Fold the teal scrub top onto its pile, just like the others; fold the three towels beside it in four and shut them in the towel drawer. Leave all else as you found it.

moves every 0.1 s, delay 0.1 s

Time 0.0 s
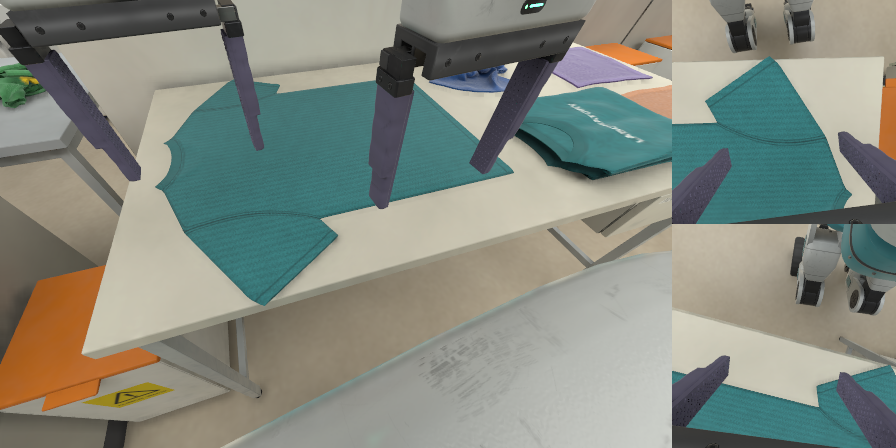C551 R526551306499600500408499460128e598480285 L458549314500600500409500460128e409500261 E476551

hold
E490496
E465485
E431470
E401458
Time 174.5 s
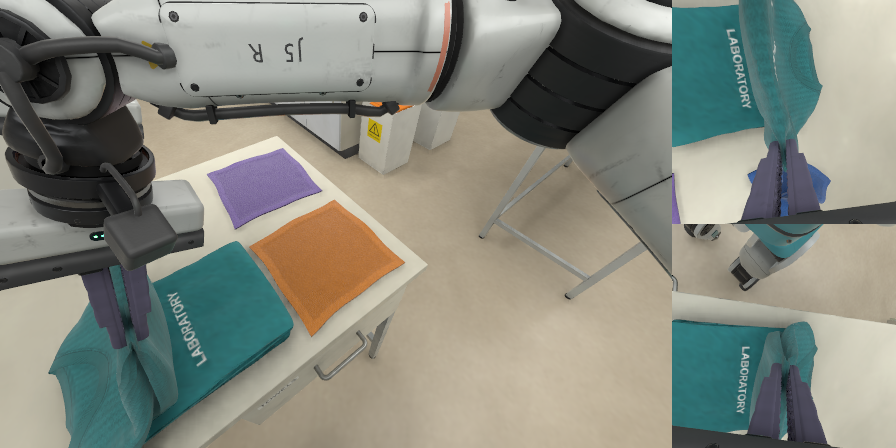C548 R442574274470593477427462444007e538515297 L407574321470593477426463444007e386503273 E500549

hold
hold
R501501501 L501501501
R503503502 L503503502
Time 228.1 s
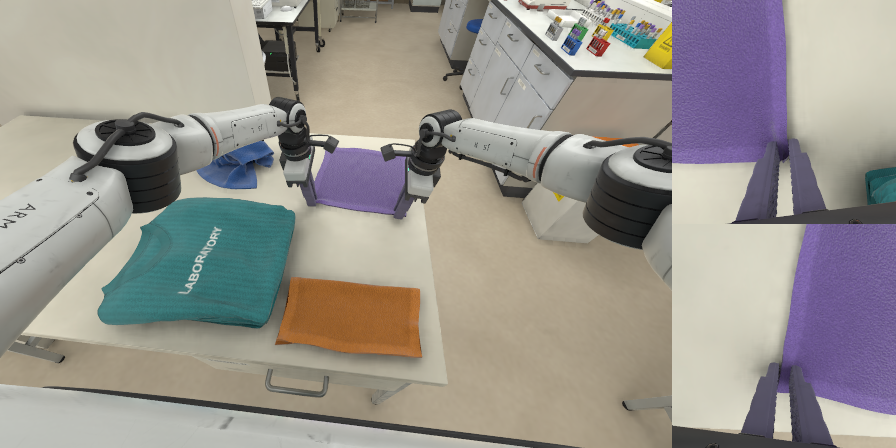C551 R541636366490599508515494599014e576546295 L482636378512599506490508401013e442548309 E506552

hold
hold
R501503500500500500496
R501503500500500500509
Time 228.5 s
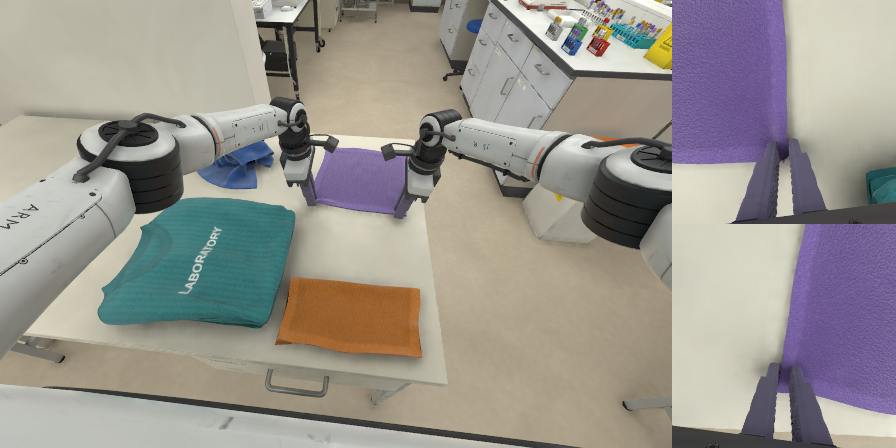C551 R541636367490599508515494599014e575546295 L482636378512599506490507401013e443548309 E506552

hold
hold
R501503502500499500494 L500503501499500501494
R501503503500499500493 L500503503499500501494
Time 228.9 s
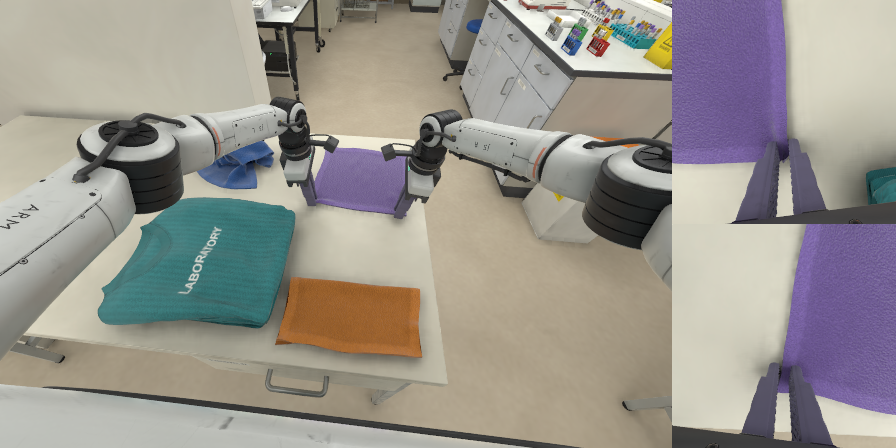C551 R541636367490599508515493599013e576546295 L482636378511599506490507401013e443548309 E506552

R501503503500500500493 L500502503500500500494
R501503503 L499503503
hold
hold
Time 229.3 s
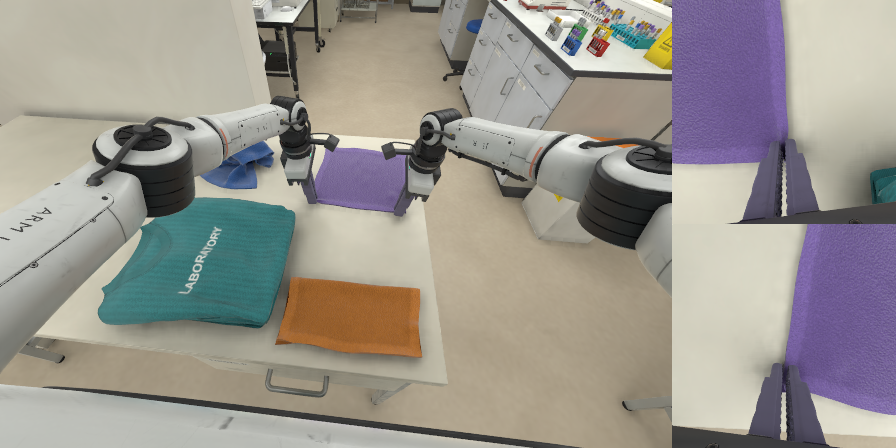C551 R541635368490599508515493599006e575547295 L482636379512599506490507401005e446549309 E506552

R501504501 L499503500
hold
hold
hold
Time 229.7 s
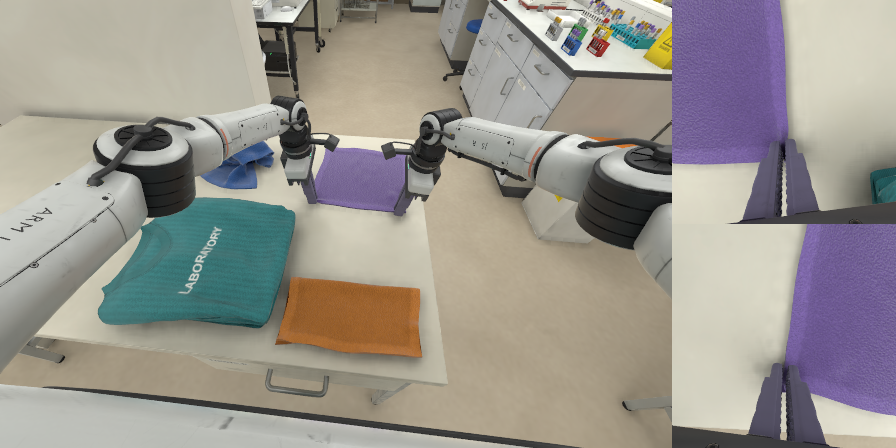C551 R541635368490599508515493599006e574547295 L482636379511599506490507401005e446549309 E506552

R501503500 L499502500
R501501500 L499500500
R501499500 L499498499
R501497499499500500490 L499496498
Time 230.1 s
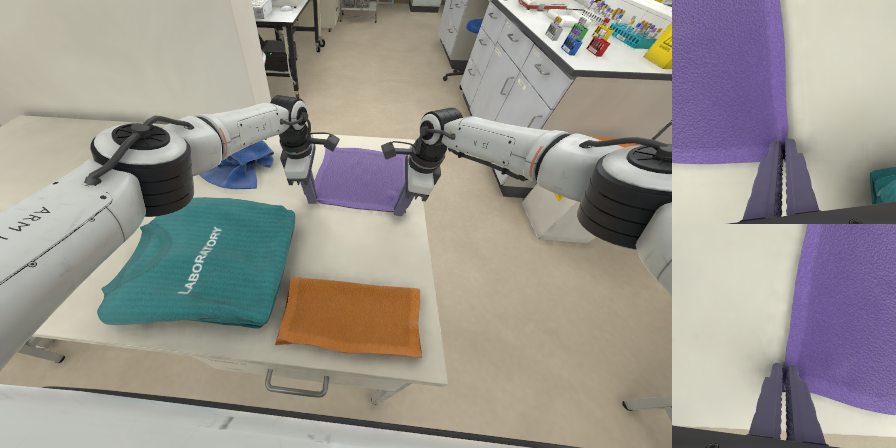C551 R541635368490599508515493599006e574547295 L482635379511599506490507401005e446549308 E506552

R501494498 L499493497
R501493496 L500492496
R501492495 L500492494
R500492494 L500492493
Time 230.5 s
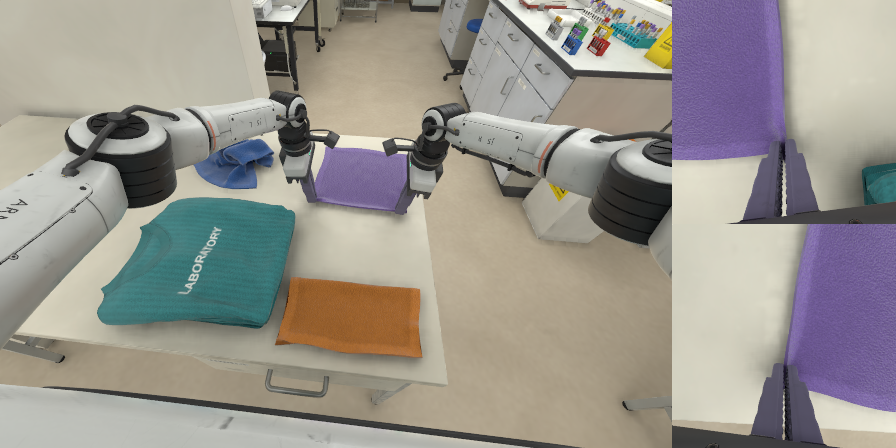C551 R541632366490599508515494599004e576545295 L482632377511599506490507401005e441546309 E506552

R500493493 L500493491
R500495491 L500495490
R500496490e512491496 L499496488
R500496489500499500500e512489497 L499497486e485488499
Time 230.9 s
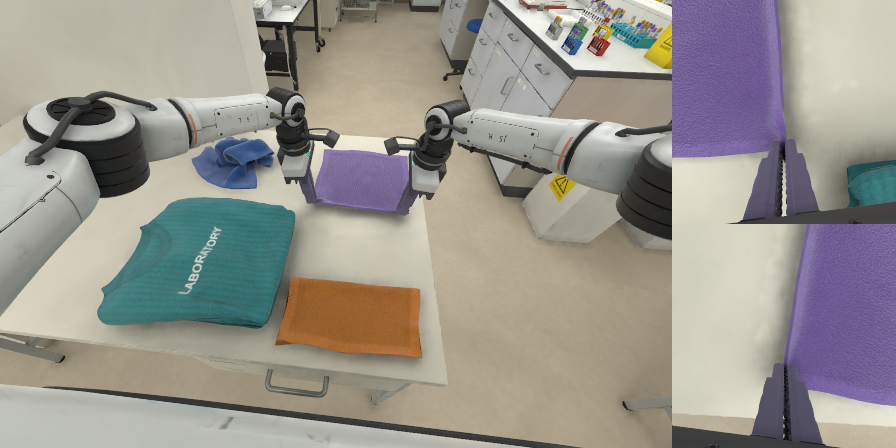C551 R541630363490599508515494599003e581542294 L482630373511599506490507401005e434543310 E506552

R500497487 L499497484e484489499
R500498485500499500500 L500498483e484492498
R500499483 L499499482e483492497
R499499483500499500500 L499499481
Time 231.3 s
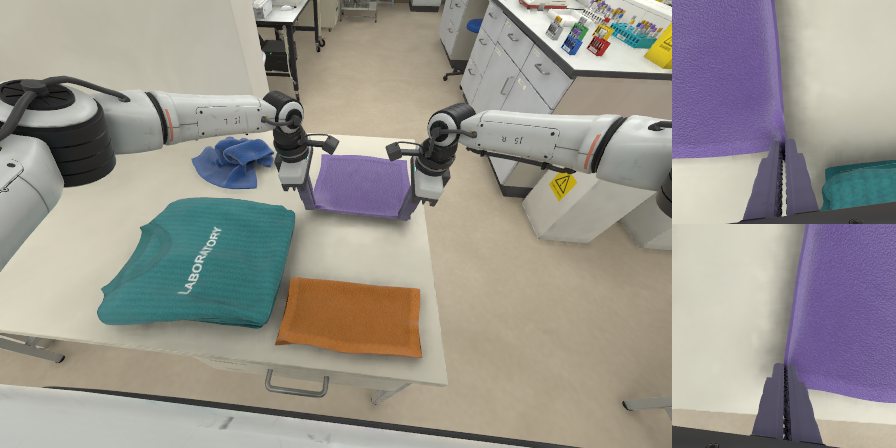C551 R541629357490599508513493599003e587538292 L482629366511599506490507401005e427538309 E506552

R499499482500499500500 L499499480500500500500
R499500481500499500500 L499500479
R499500480500499500500 L499500477
R499500479 L499499476
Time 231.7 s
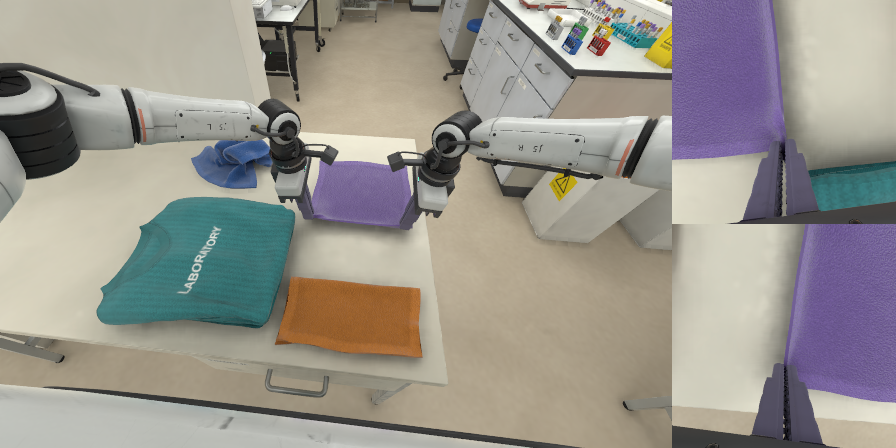C551 R541628349490599508512493599003e593535290 L481628357511599507490508401005e420535308 E506552

R499499477500499500500 L498499475
R499499476 L498499475
R498498476499499500500 L498499474
R498498475 L498498473
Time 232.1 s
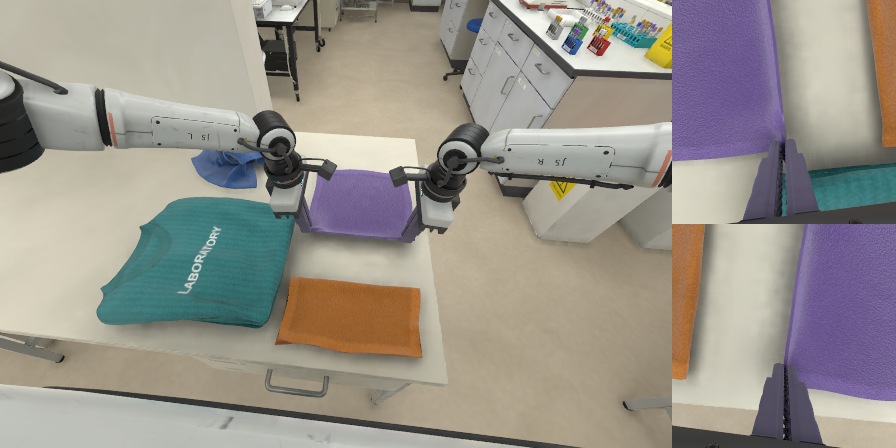C551 R540627339490599509511492599003e598533286 L481627346511599507490508401005e414532306 E506552

R498497474499499500500 L498497473499500500500
R498496474 L498496472
R498495474 L498495471e492491496
R498494472 L498494471499500500500e493490496
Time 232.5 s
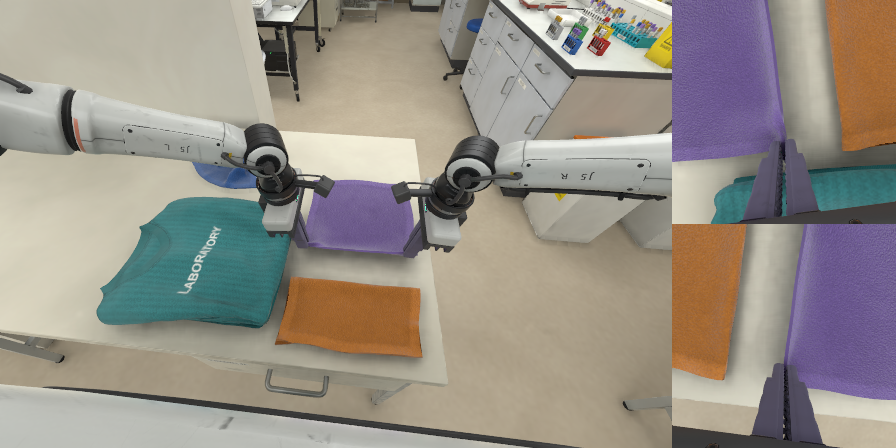C551 R539626327490599508510493599003e603531283 L480626334511599506491507401005e409529304 E506552

R498493472499499500500 L497493471498500500500
R498492473498499500500e506491494 L497492472
R497492473 L497492472
R497491474 L497492473499500501500
